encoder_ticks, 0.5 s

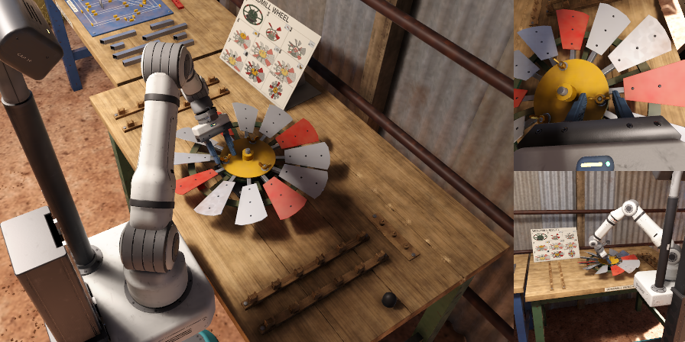R joints -54 43 99 -29 69 -19, 414 317 100, 11 -61 -79, -99 -5 -10, 47. Torso joints 564. Base. Camera -79 -660 1202, 36 58 -73, 86 -51 2
1434,2534,3172,1723,2837,1826,47,564,0,0,2048

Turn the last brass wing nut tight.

1553,2397,3336,1980,2493,1584,47,564,0,0,2048
